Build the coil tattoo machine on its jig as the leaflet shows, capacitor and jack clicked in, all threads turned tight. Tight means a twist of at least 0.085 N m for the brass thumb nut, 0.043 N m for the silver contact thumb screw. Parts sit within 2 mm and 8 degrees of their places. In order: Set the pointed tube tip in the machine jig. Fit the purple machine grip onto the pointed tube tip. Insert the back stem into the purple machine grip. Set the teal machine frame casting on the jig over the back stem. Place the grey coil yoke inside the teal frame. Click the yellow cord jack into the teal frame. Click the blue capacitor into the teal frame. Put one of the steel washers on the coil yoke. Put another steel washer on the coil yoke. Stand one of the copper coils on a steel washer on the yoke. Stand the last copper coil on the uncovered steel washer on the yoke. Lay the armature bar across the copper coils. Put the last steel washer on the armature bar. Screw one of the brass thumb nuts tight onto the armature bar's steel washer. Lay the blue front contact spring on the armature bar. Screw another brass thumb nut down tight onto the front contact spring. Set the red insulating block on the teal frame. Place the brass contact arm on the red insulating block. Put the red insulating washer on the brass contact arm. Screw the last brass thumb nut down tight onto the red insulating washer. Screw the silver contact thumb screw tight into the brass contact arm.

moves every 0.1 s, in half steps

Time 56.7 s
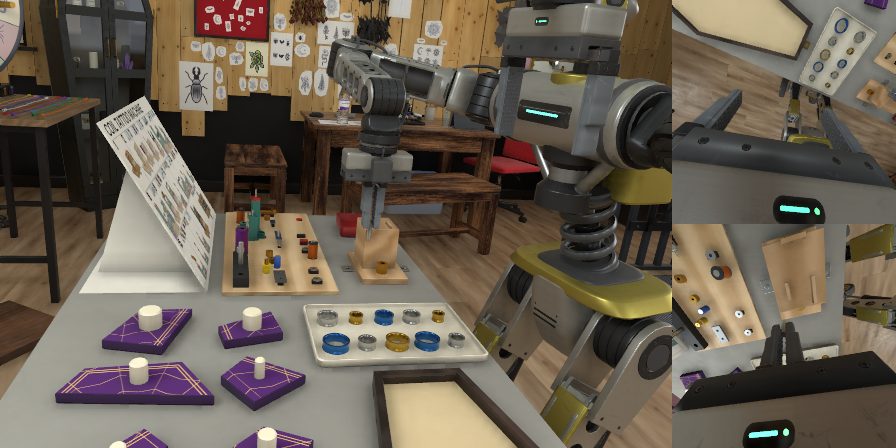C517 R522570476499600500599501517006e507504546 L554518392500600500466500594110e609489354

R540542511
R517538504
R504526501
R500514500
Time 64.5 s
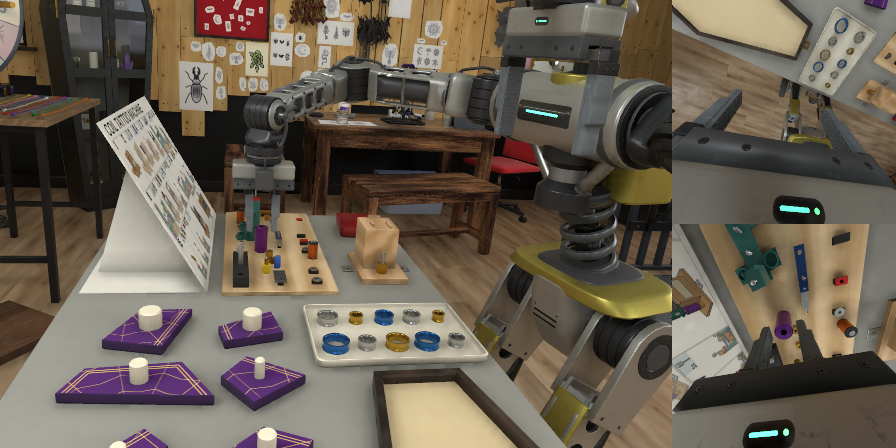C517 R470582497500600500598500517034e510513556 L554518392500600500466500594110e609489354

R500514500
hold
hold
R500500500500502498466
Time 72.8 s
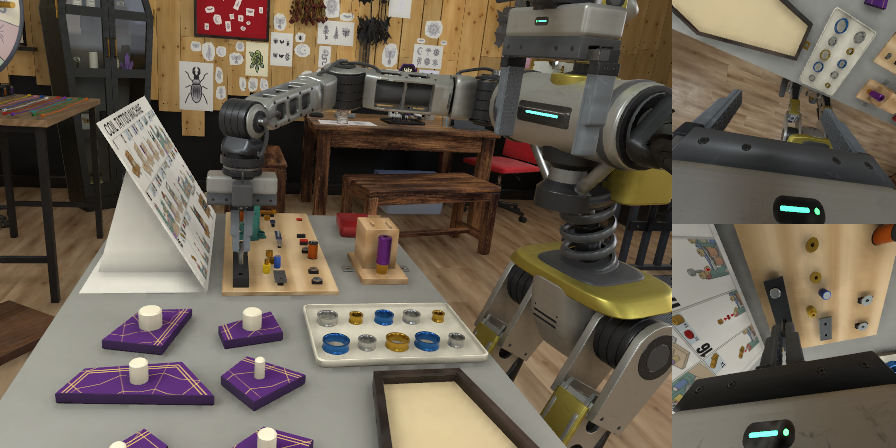C517 R465582468500600500599500517006e504515528 L554518392500600500466500594110e609490354

hold
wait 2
R500480500
R502458502
R521440503
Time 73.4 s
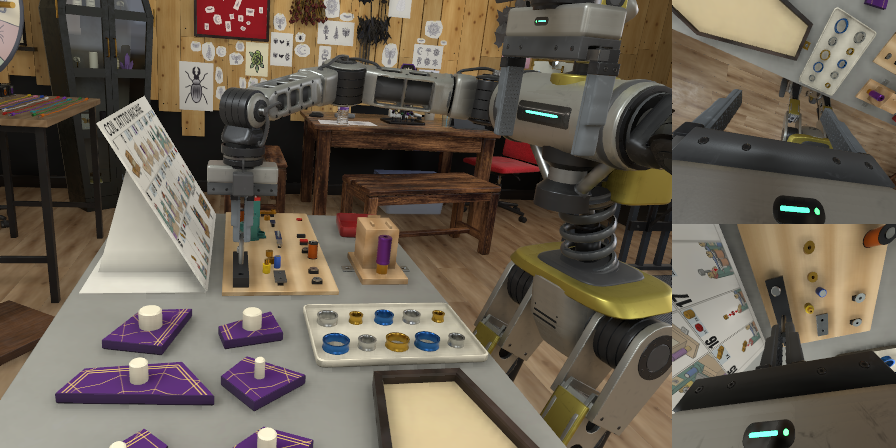C517 R465578469500600500599500517006e504513529 L554518392500600500466500594110e609490354

R543436506e504458530
R574450510e509460547
R599470513
R609480515
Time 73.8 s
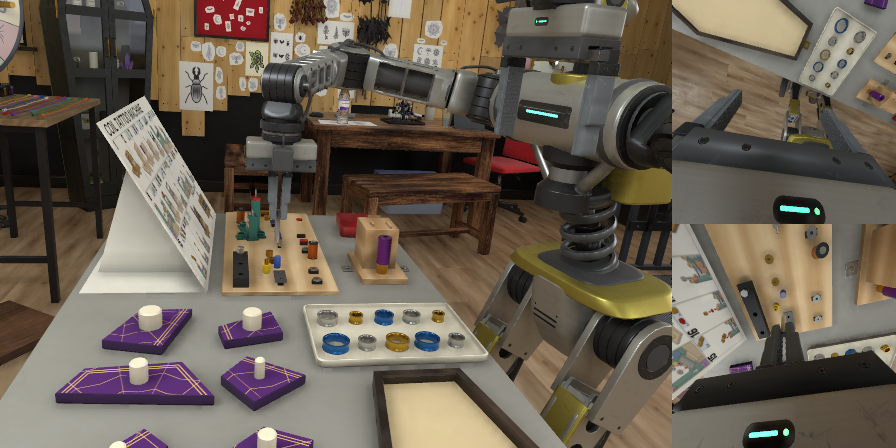C517 R483567471499600500599501517006e505505538 L554518392500600500466500594110e609489354

R611480515
R611482515
R611480515
R611480517e510476517
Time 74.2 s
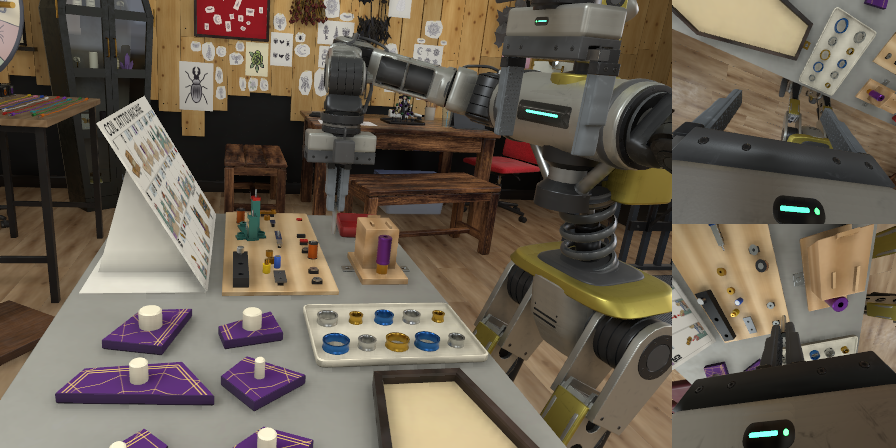C517 R507562475500600500599500517006e508502546 L554518392500600500466500594110e609489354

R609482515
R595486513
R576492510
R547504506
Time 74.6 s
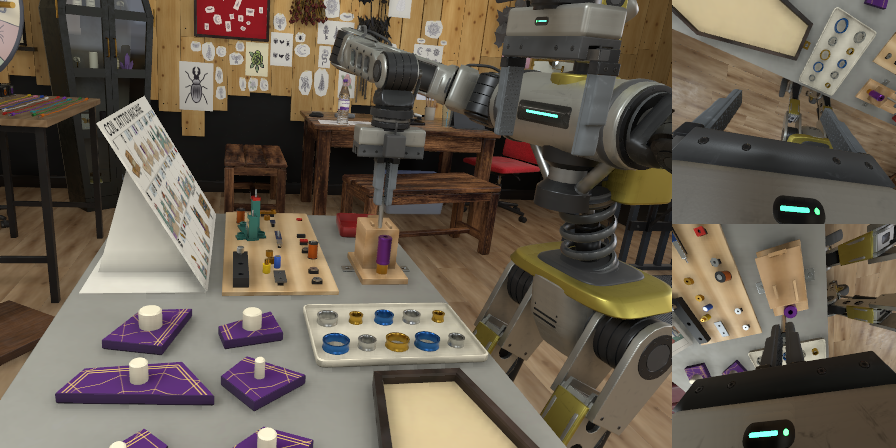C517 R525560477500600500599500517006e509498548 L554518392500600500466500594110e609489354

R522514501
R506516501
R500510500
hold
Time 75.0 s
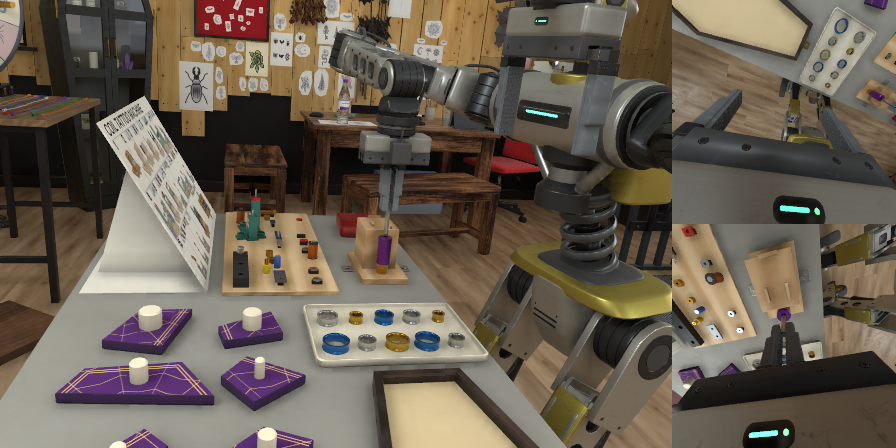C517 R527563477500600500599500517006e509499547 L554518392500600500466500594110e609489354

hold
hold
R500504500
R500508500
R500510500
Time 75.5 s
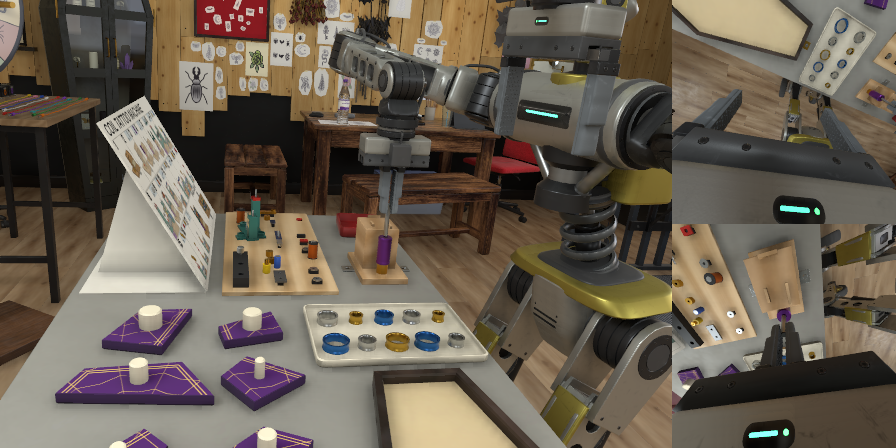C517 R527564478500600500599500517006e508500547 L554518392500600500466500594110e609489354

R500510500
R500512500
R500512500
R502512500
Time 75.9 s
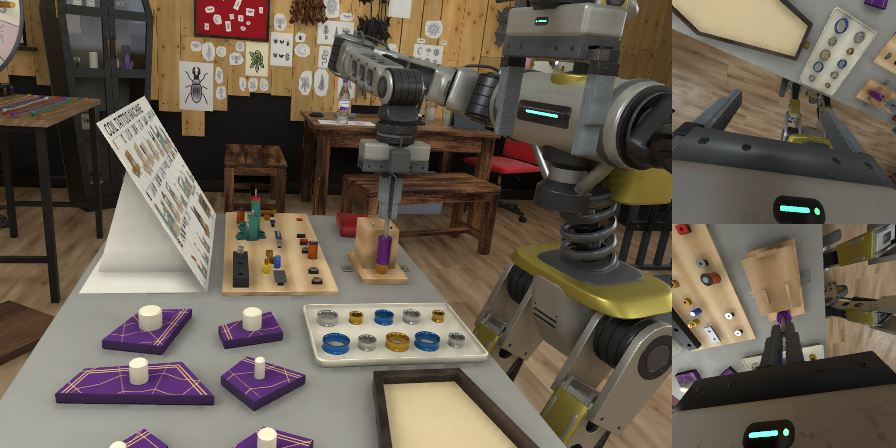C517 R527566478500600500599500517006e508501547 L554518392500600500466500594110e609489354

R500512500
R500512500
R500510500
R500510500
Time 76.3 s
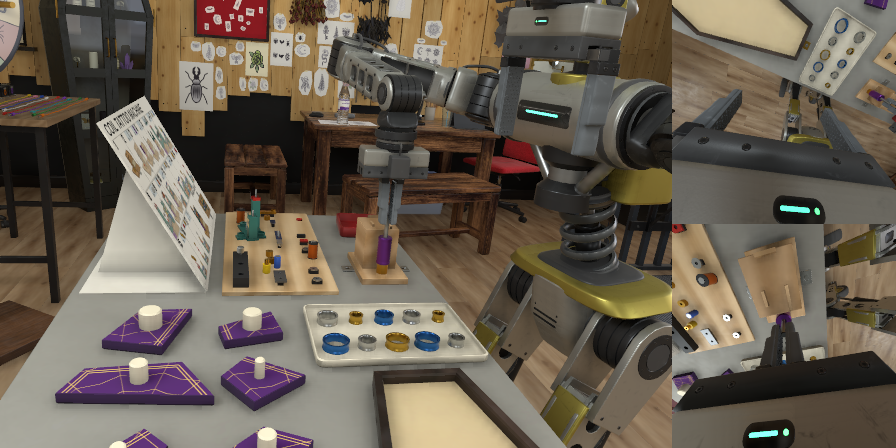C517 R527568477500600500599500517006e508502546 L554518392500600500466500594110e609489354

R500512500
R500512500
R500510500
R500506500
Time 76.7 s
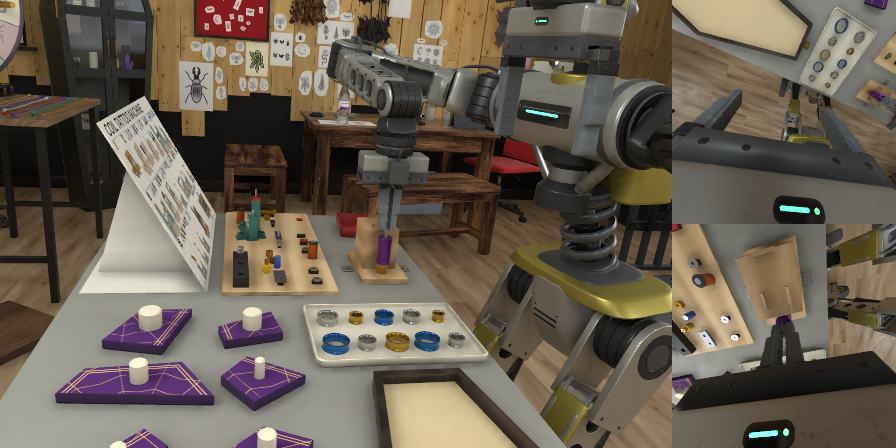C517 R527571478500600500599500517006e507504546 L554518392500600500466500594110e609489354

R500504500
hold
hold
R500502500500500500510
R500502500500500500506
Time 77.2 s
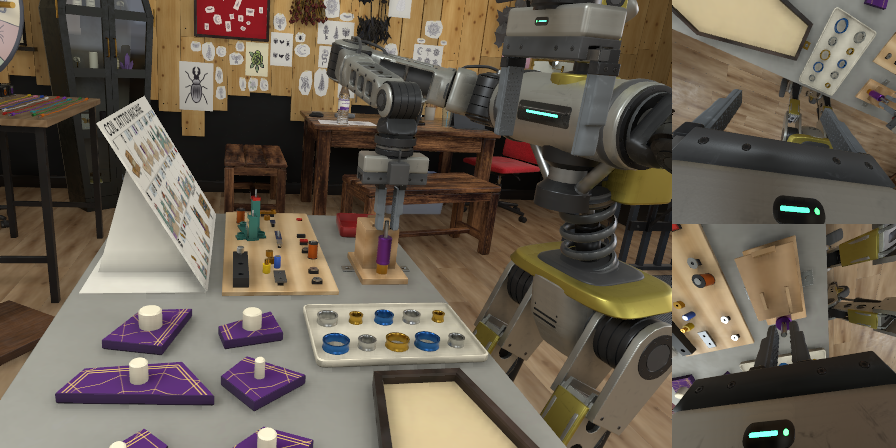C517 R527571478500600500599500517016e507504546 L554518392500600500466500594110e609489354

hold
hold
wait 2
R500480500500504500500
R498460502500510500500
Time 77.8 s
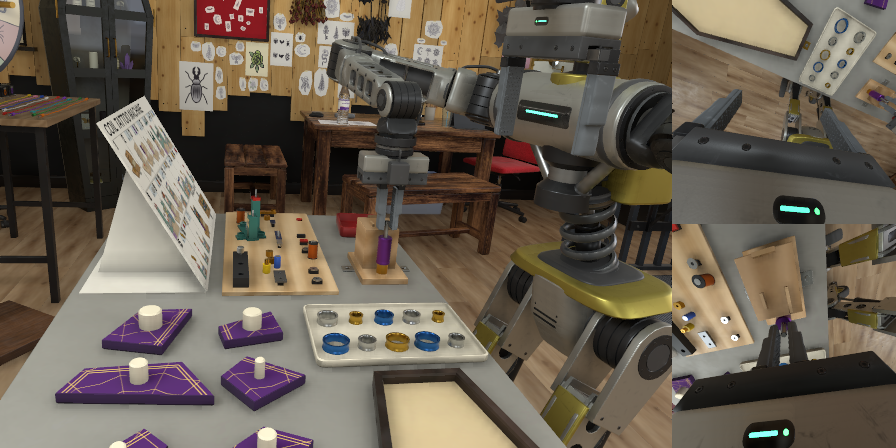C517 R527570477500600500599500516012e508503546 L554518392500600500466500594110e609489354

R491462505500524500500e510472511
R479478511500540500513e509484521
R466492519500554500500e510496529
R453502527500562500500
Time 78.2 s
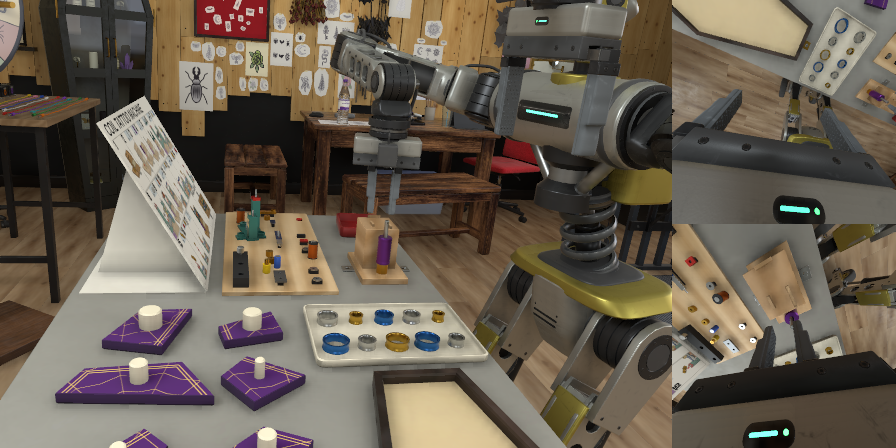C517 R523564480500600500599500488025e510500550 L554518392500600500466500594110e609489354

R446506530500568500500
R442508532500572500500
R442508532500572500500
R442506532502572500500
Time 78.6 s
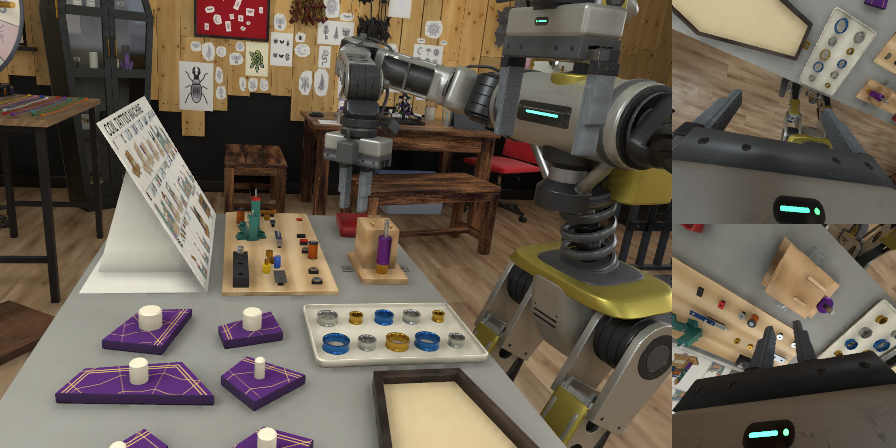C517 R511566487500600499580499440025e512502559 L554518392500600500466500594110e609489354

R442506534502572500500e511502523
R442508534500572500500e513498522
R442506532500572502500e511500521
R442506530500572502500
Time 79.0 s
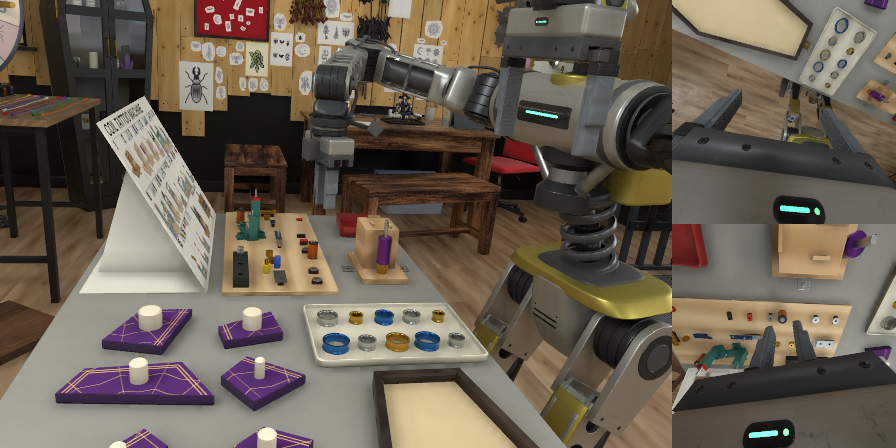C517 R498567494500600500537500407025e515503563 L554518392500600500466500594110e609490354

R442508532500572500500
R440508533500572500500
R440506533500574500500
R442506532500572500500
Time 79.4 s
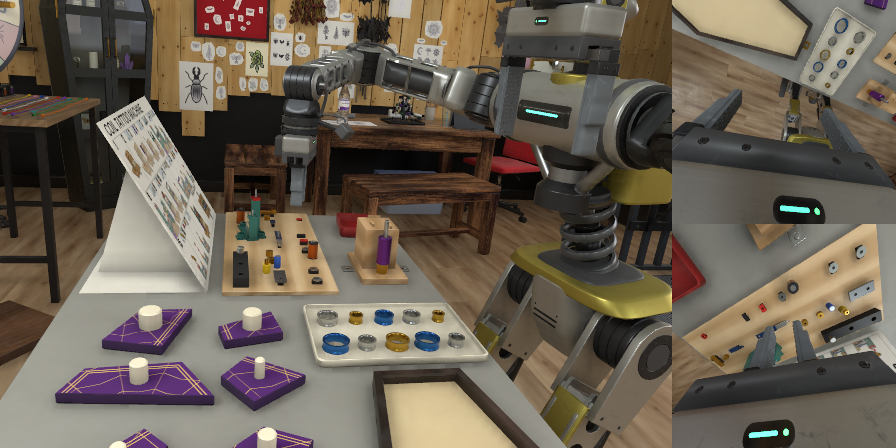C517 R485568501500600499483500401025e516504566 L554518392500600500466500594110e609489354

R442506532502572500500
R442506532502572502500
R442508532500572502500e497498494
R444508532500570500500
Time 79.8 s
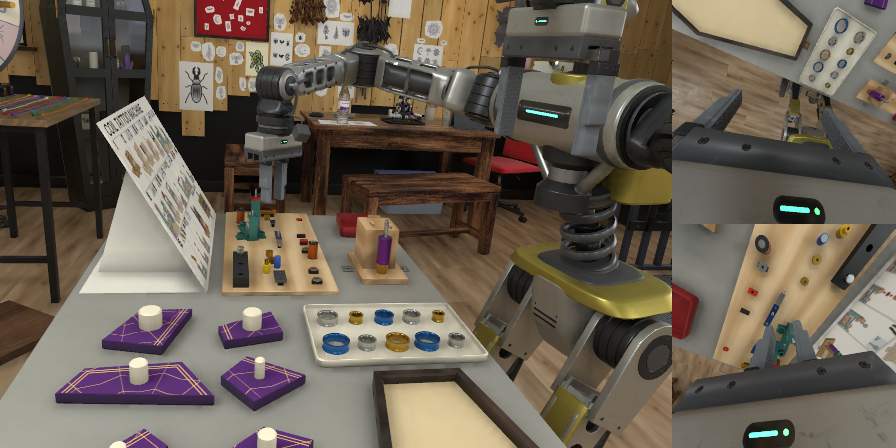C517 R472570508500600500434500425025e515505565 L554518392500600500466500594110e609490354

R455506524500562500500
R468506519500552500500
R479510511500538502500
R487516506500524502500
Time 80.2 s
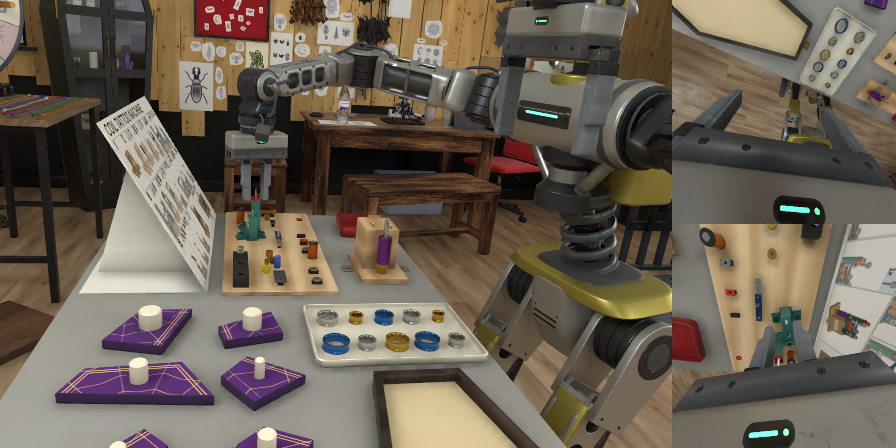C517 R465572512500600499410500456025e514506564 L554518392500600500466500594110e609490354

R494516503502514500500
R498510502500508500500
R500502500500504500500
R500500500
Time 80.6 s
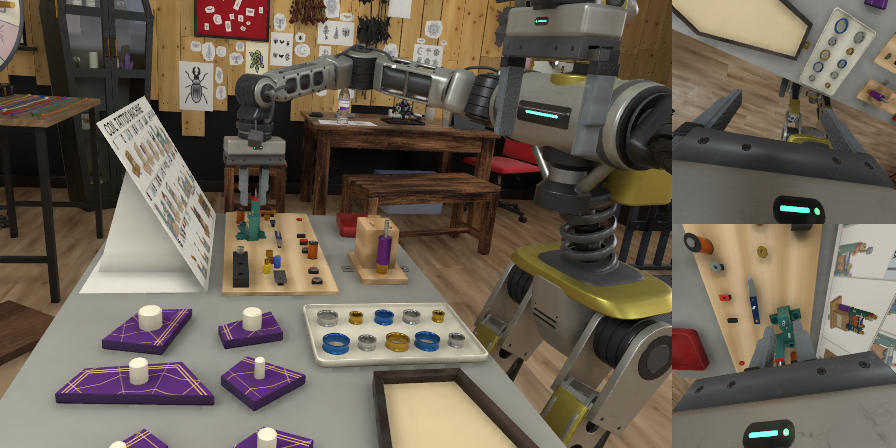C517 R464574513500600500407500463025e514507563 L554518392500600500466500594110e609490354

hold
hold
R500516500
R500532502
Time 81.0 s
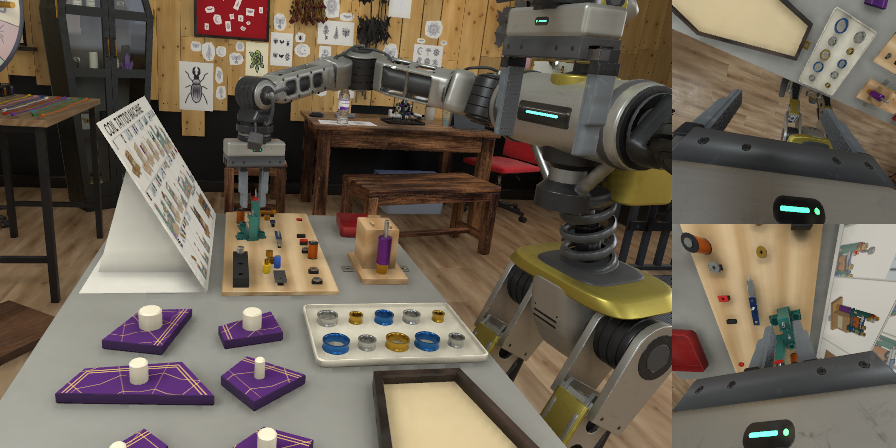C517 R464575512500600500407500463025e514507563 L554518392500600500466500594110e609490354

R500536502
R500532500
R500530500
R500528500
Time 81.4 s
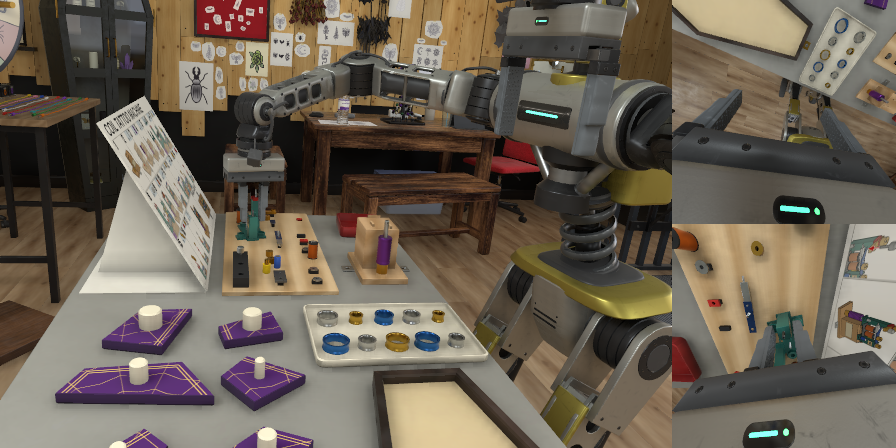C517 R464583513500600500407500463025e513510562 L554518392500600500466500594110e609490354

R500516500
hold
hold
R500500500500502500475
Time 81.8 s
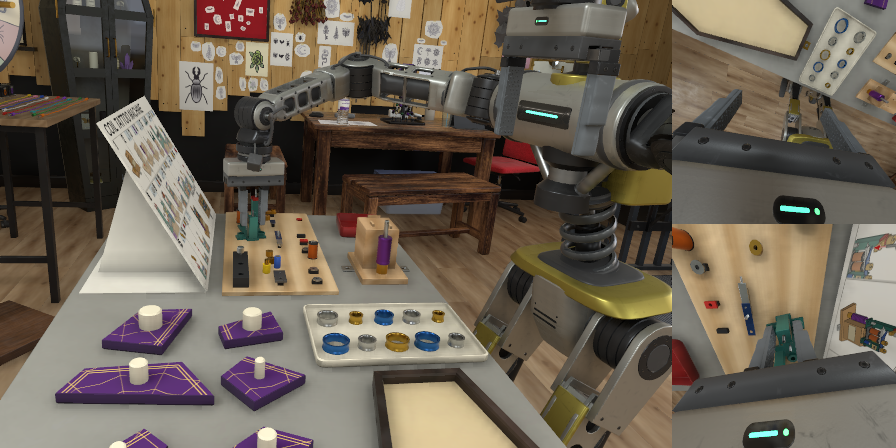C517 R464585513500600500407500463024e513511562 L554518392500600500466500594110e609490354

hold
hold
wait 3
R504476499500480500500
R510456497500460500500
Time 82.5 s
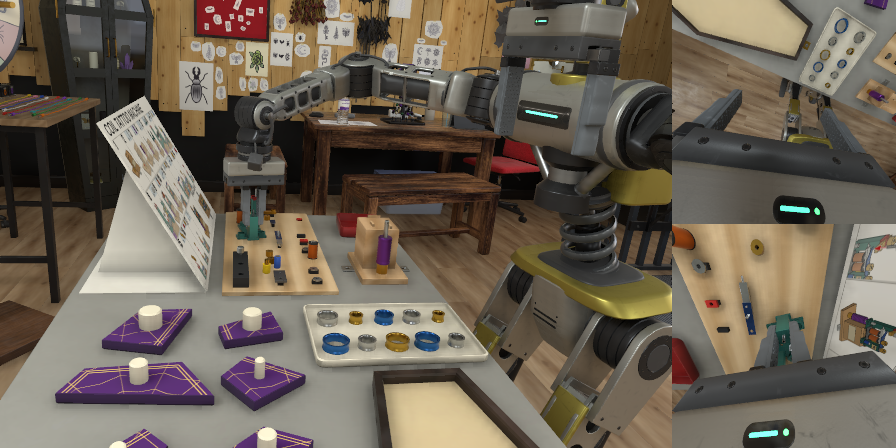C517 R464583513500600500409500459016e513510563 L554518392500600500466500594110e609490354

R517454494500454500500
R525464492500452500500e510480513
R531474492500444500500
R537480491500438500500
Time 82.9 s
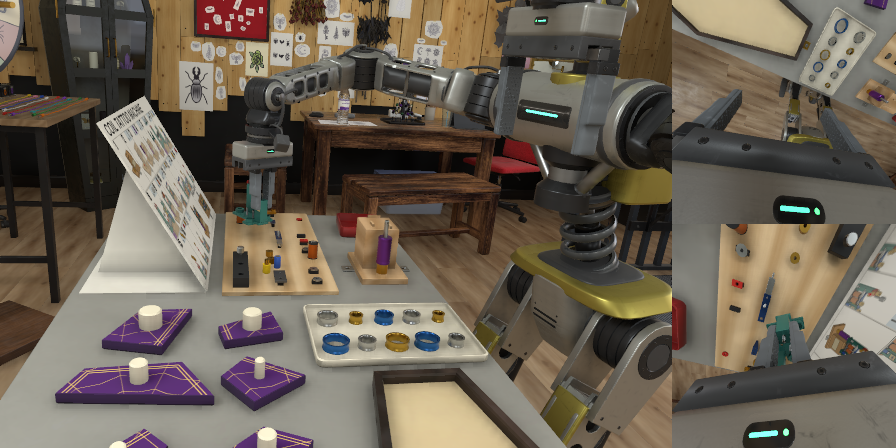C517 R469575511500600500431500428016e515507565 L554518392500600500466500594110e609489354

R545482488500434500500
R552478485500432500500
R556478484500430500500
R556478484500430500500
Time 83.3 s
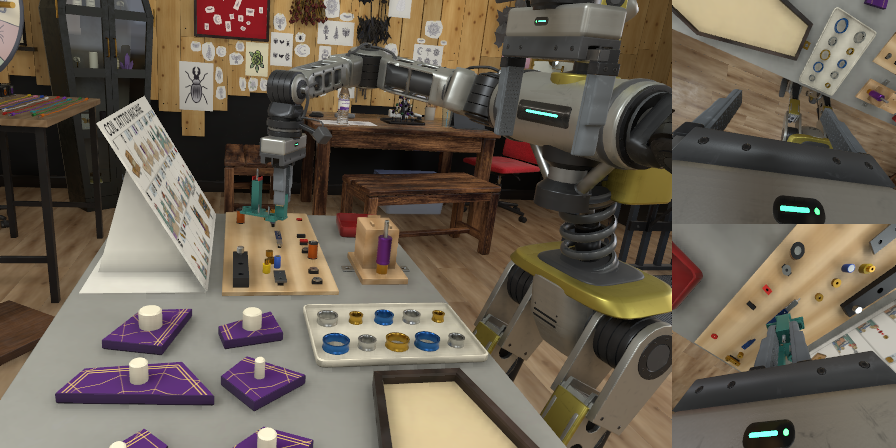C517 R478571508500600500469500405016e518506569 L554518392500600500466500594110e609489354

R556478484500430500500e509486509
R556478484500432500500
R556478484500432498500
R556478484500430498500
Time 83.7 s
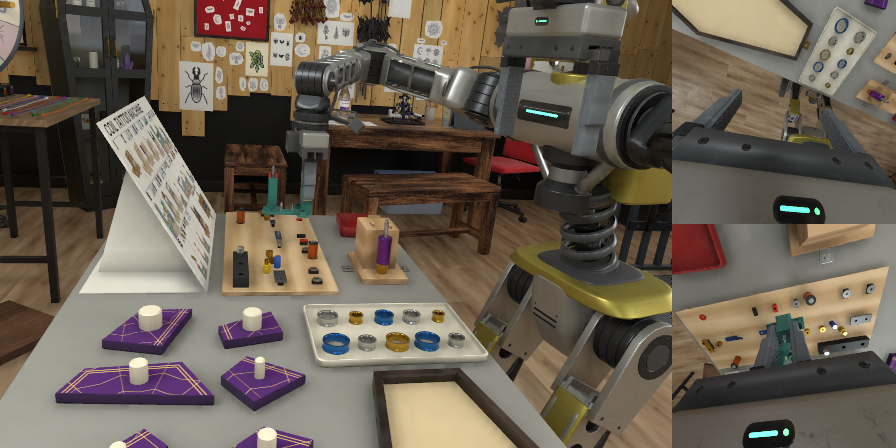C517 R492566505500600500527500404016e520504571 L554518392500600500466500594110e609489354

R554478484500430500500
R556478484500432500500
R556478484500432500500
R556478484500430500500
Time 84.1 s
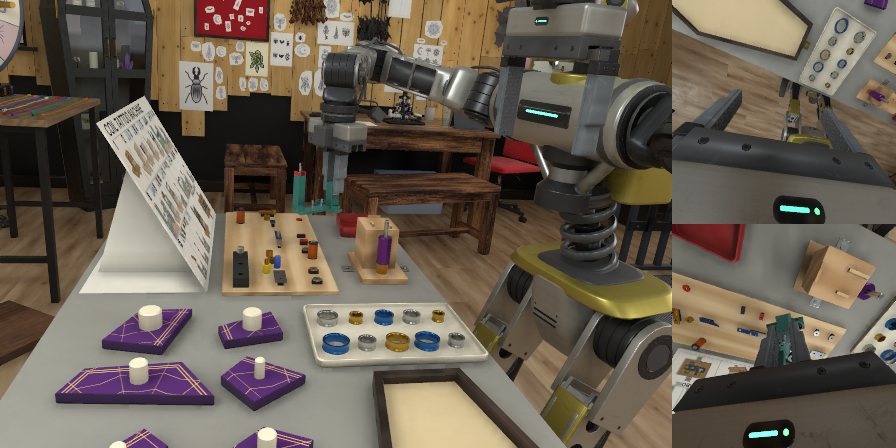C517 R504561501500600500571500430016e520503572 L554518392500600500466500594110e609489354

R554478484500430500500e499484494
R556478484500432500500
R556478484500432500500
R552480485500434498500
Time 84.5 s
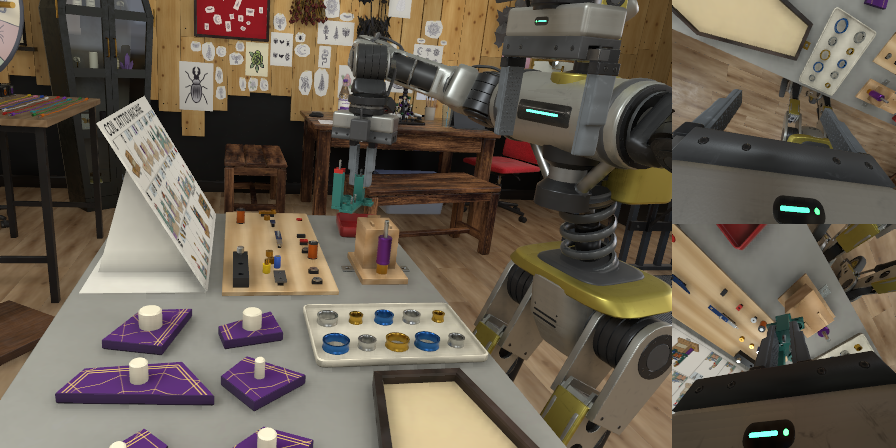C517 R517557498499600500597501475016e520500570 L554518392500600500466500594110e609489354

R539488489500442498500
R529496492500452500500
R518506496500466500500
R508514497500476500500
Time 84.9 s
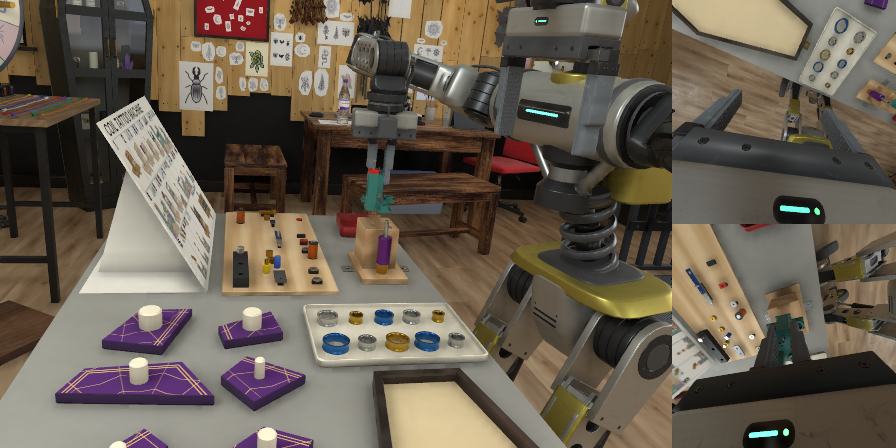C517 R523556496500600500599500511016e518500568 L554518392500600500466500594110e609489354

R502514500
R502508500498496500500e502500502
Re504494501
hold
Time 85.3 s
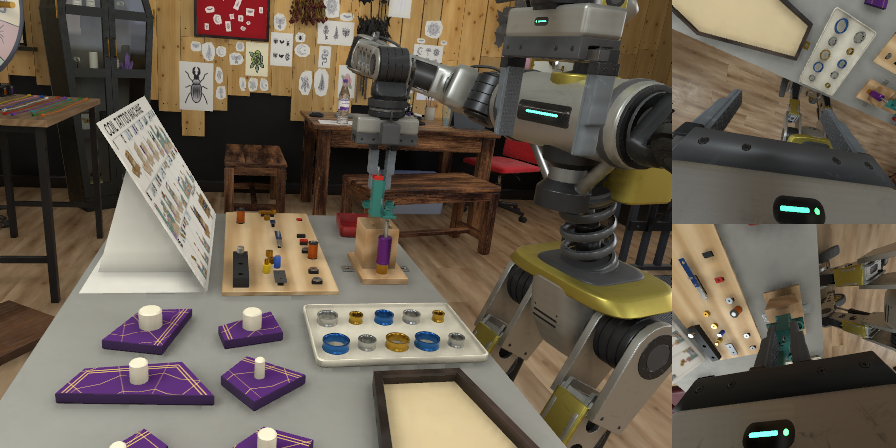C517 R524558496500600500598500517016e518500568 L554518392500600500466500594110e609489354

hold
R498500500
hold
R500504500
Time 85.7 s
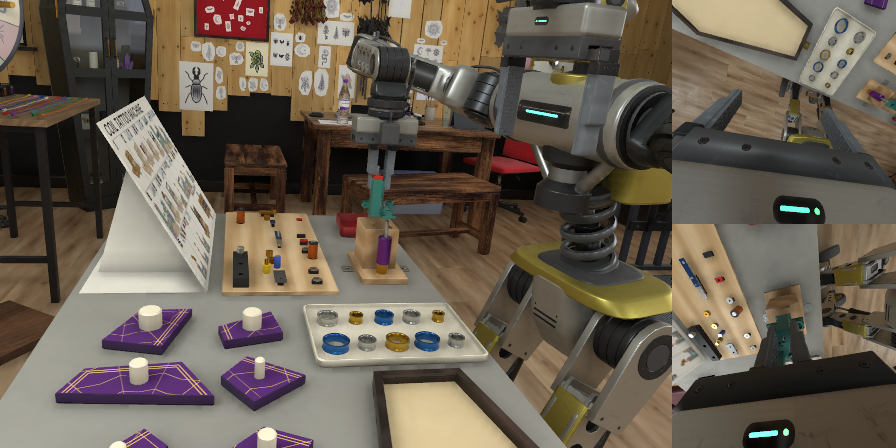C517 R524558496500600500599500517016e518500568 L554518392500600500466500594110e609489354

R500510500
R500512500
R500510500
R500510500
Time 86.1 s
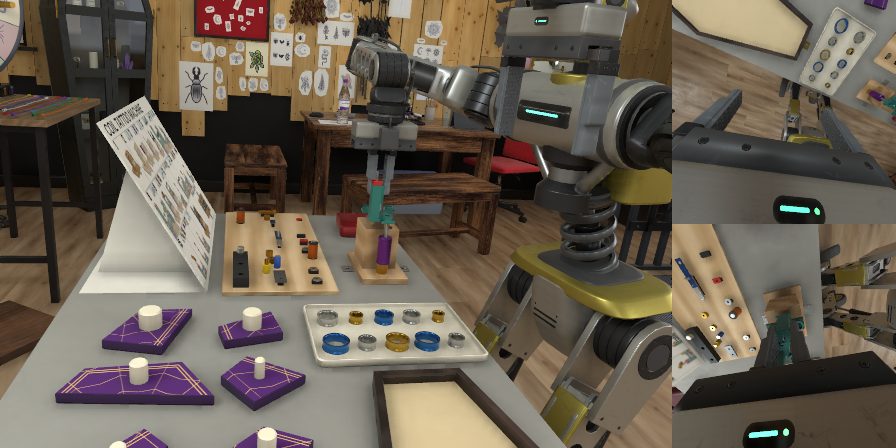C517 R524560496500600500599500517016e518501568 L554518392500600500466500594110e609489354

R500510500
R500510500
R500512500
R500512500
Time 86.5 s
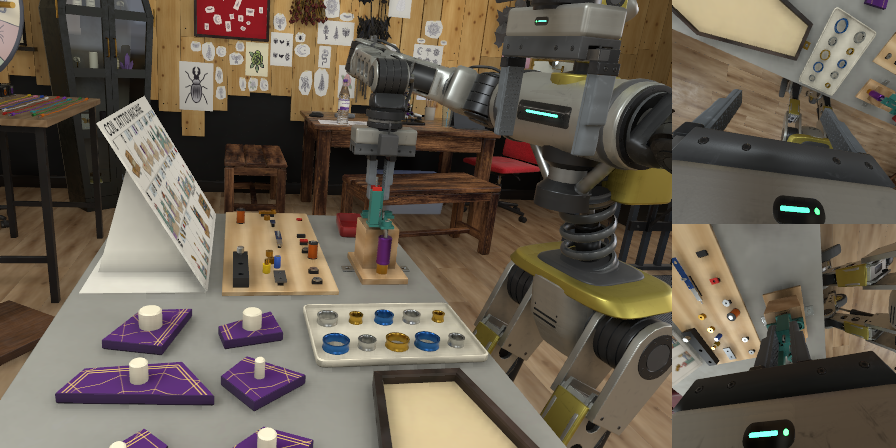C517 R524563496500600500599500517016e518502568 L554518392500600500466500594110e609489354

R500510500
R500510500
R500508500
hold
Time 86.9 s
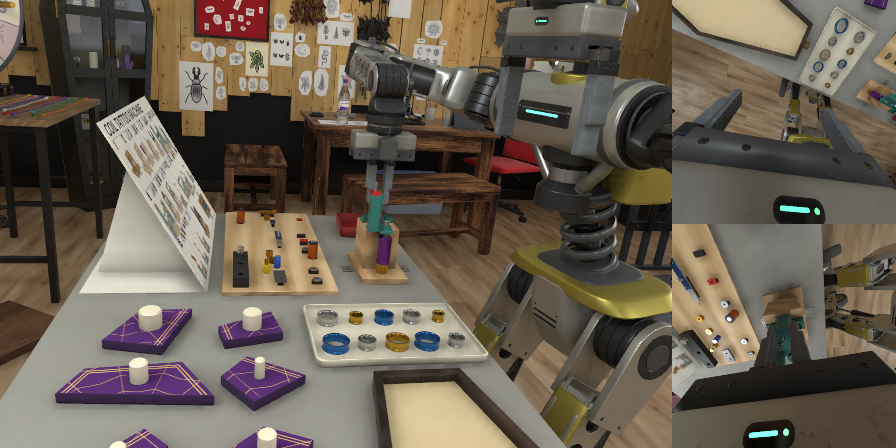C517 R524565496500600500599500517016e517503568 L554518392500600500466500594110e609489354

hold
R500502500500500498510
R500502500500500498506
hold
hold
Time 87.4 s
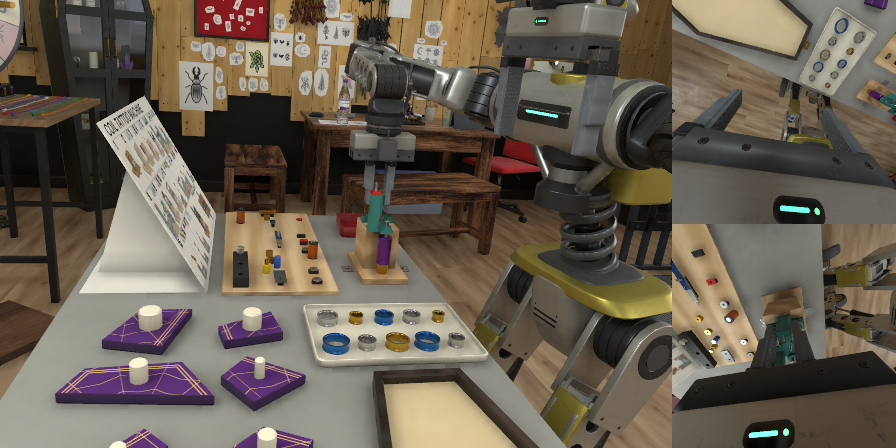C517 R524565496501600500599500517022e517503568 L554518392500600500466500594110e609489354

hold
hold
R500482500
R500462500
R498448498
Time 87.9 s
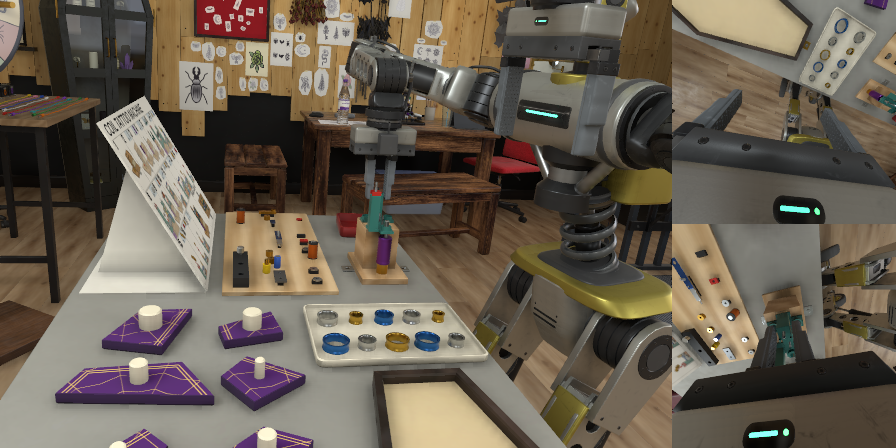C517 R524561496501600500599500517022e518502568 L554518392500600500466500594110e609489354

R491448493
R468470474
R443498453502500500507e473488451
R427520441e467496440
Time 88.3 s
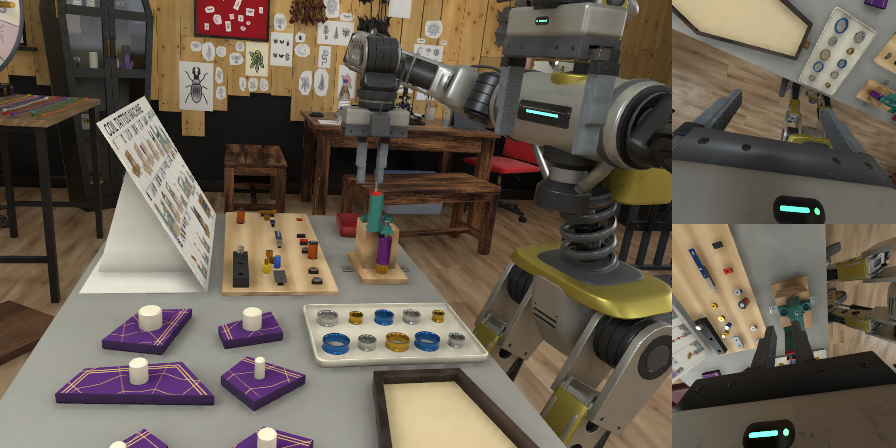C517 R517554491501600500599499517029e515498563 L554518392500600500466500594110e609489354

R423534440e467506438
R423540440
R425540440
R425540440
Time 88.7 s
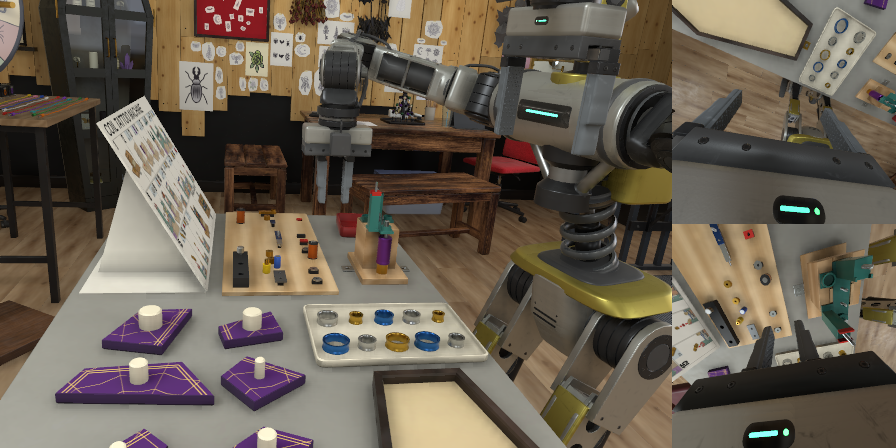C517 R503561479501600501599499517029e509501549 L554518392500600500466500594110e609489354

R423542442
R430552445
R439564452
R457568466
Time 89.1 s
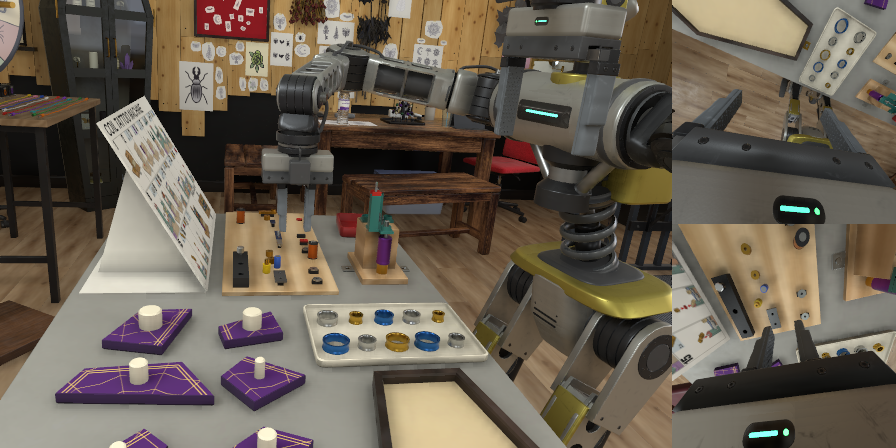C517 R486573466501600501599499517029e505507534 L554518392500600500466500594110e609489354

R473566481
R487550492
R495532497
R500518498
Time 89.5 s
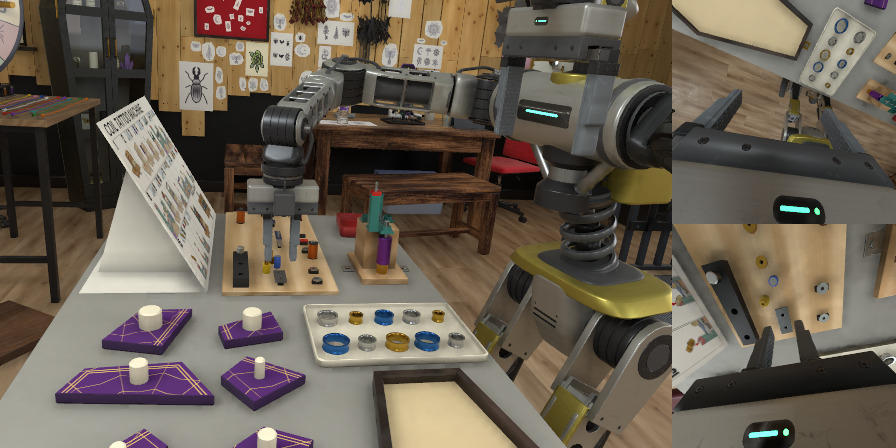C517 R482583463501600500599499517029e504513530 L554518392500600500466500594110e609489354

R500512500
hold
hold
hold
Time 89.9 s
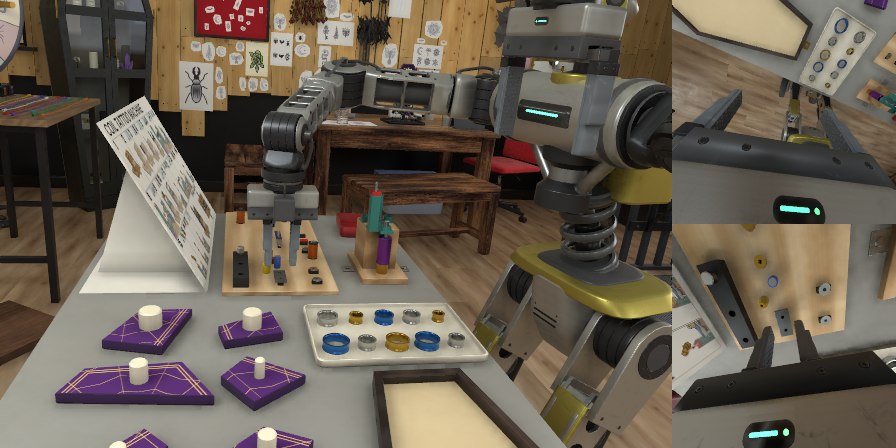C517 R483585463501600500599499517029e504514530 L554518392500600500466500594110e609489354

R500512500
R500524500500500502500
R500528500
R502522500
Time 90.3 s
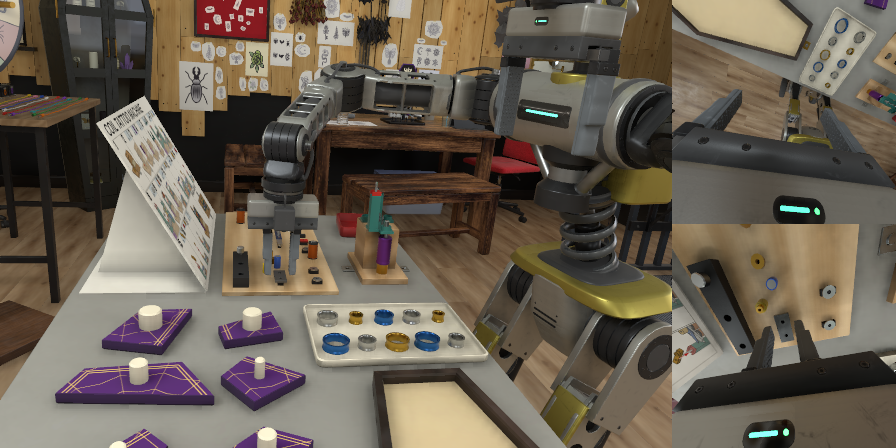C517 R483590463500600500599500517029e504516529 L554518392500600500466500594110e609489354

R500514500
hold
R500500500
R502500500500500500470
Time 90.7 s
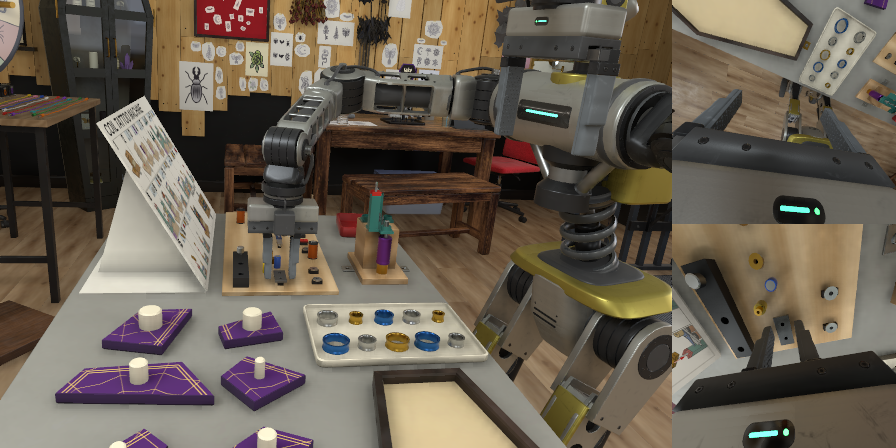C517 R483591463500600500599500517029e504517529 L554518392500600500466500594110e609489354

hold
R500500500
hold
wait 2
R500474500e500480502 Le502500500
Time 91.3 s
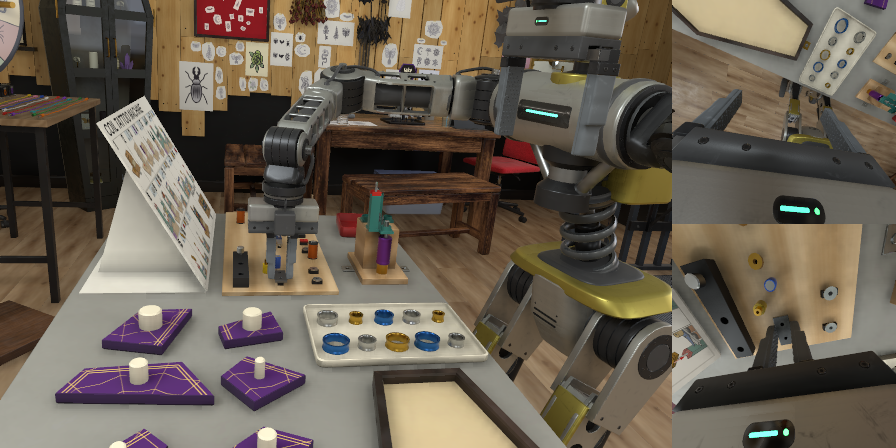C517 R483590463500600501599500517019e504517529 L554518392500600500466500594110e609489354

R500446500
R506420503
R517408510
R531404518
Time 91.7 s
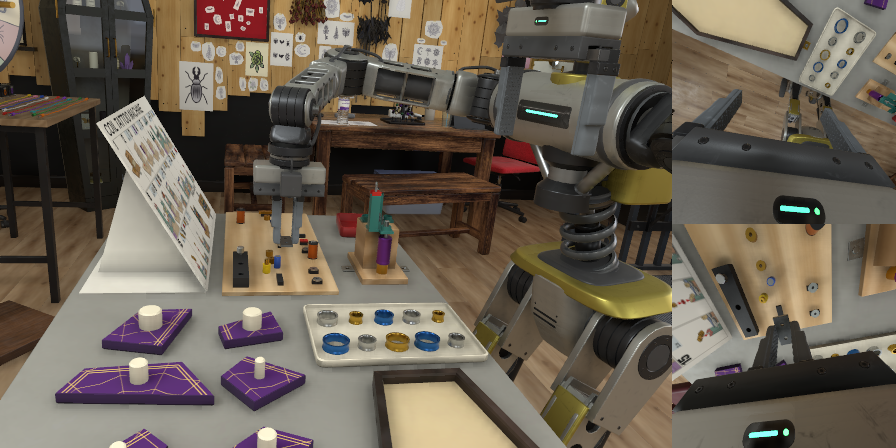C517 R485573464499600500599500517019e504508532 L554518392500600500466500594110e609489354

R546412526
R559424534
R570434539
R576442542500500498500e519466550
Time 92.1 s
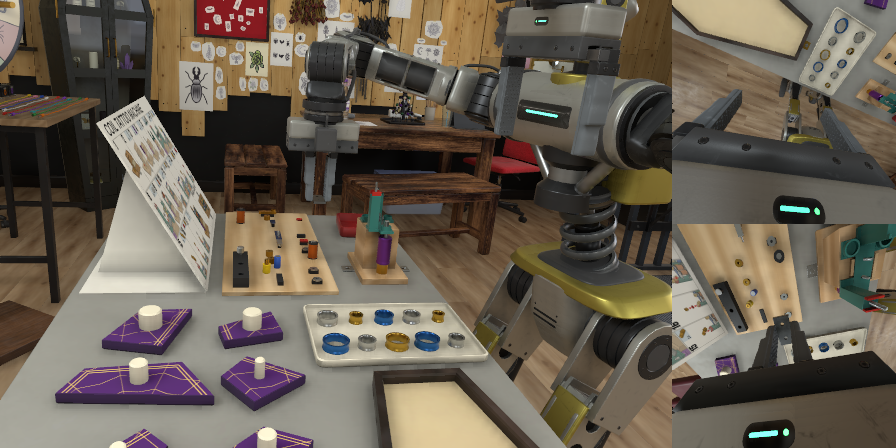C517 R496558471499600500599501517019e507500542 L554518392500600500466500594110e609489354

R578444542e521468550
R578446542e522470545
R579452544e524474543
R581472545
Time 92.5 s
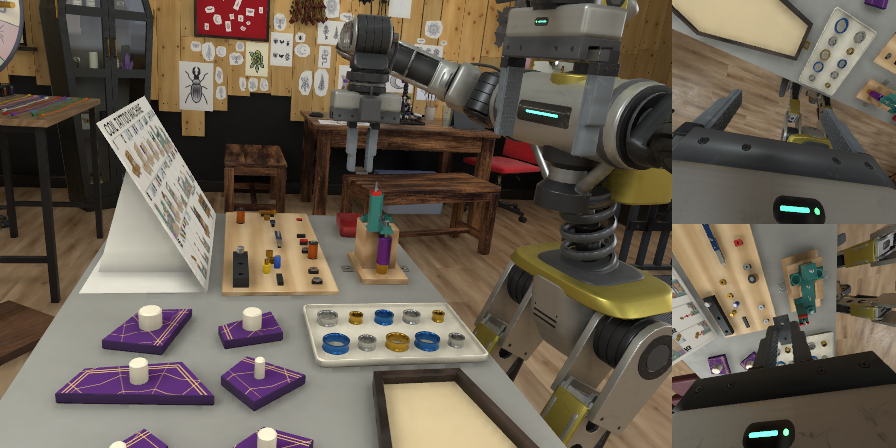C517 R513547480499600500599501517019e512493553 L554518392500600500466500594110e609489354

R577502544
R554546529
R528580514
R511582505
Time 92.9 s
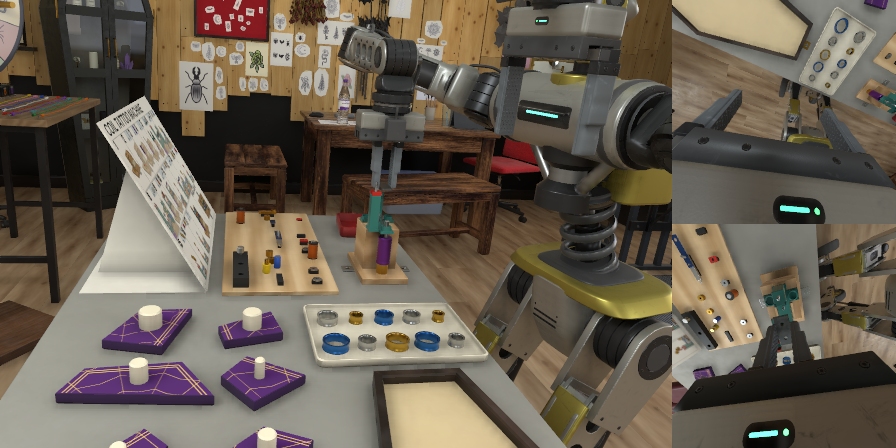C517 R525557487500600500599500517019e513497558 L554518392500600500466500594110e609489354

R502564502e492524499
R500540500
R500524500
R500514500
